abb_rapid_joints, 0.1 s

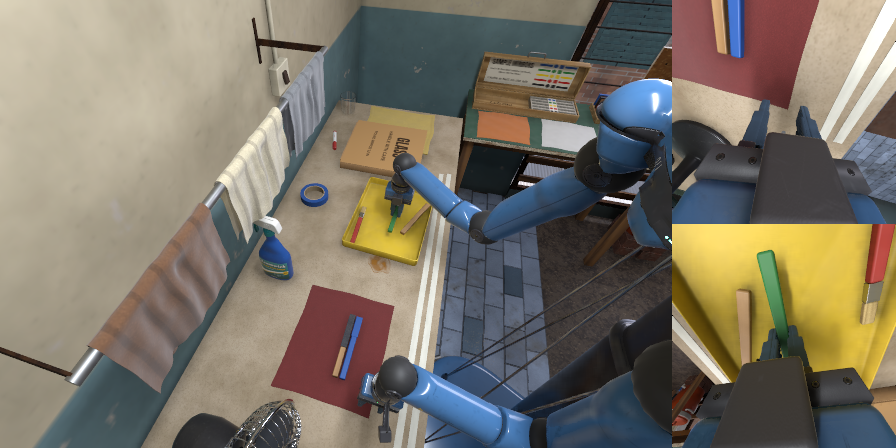R joints 34 20 83 0 -103 -119, 475 -484 885, 0 0 -100, 100 -9 0, 15. L joints -5 -4 115 -1 -101 -87, 438 186 897, 17 0 -99, -98 3 -17, 40. Torso joints 736. Base. Camera 449 448 1845, 18 -64 -75, -97 -26 -1
T_ROB_R: MoveAbsJ [34.2,20.1,83.0,0.1,-103.1,-118.9], vmax, fine, tool0;
T_ROB_R: g_MoveTo 14.9;
T_ROB_L: MoveAbsJ [-5.2,-4.1,115.4,-0.9,-101.4,-86.6], vmax, fine, tool0;
T_ROB_L: g_MoveTo 40.1;
Set_torso [736.0];
Set_base [0.0,0.0,0.0];

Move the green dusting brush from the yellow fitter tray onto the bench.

T_ROB_R: MoveAbsJ [34.1,20.3,84.3,0.1,-104.7,-118.8], vmax, fine, tool0;
T_ROB_R: g_MoveTo 0.1;
Set_base [0.2,-0.1,0.0];
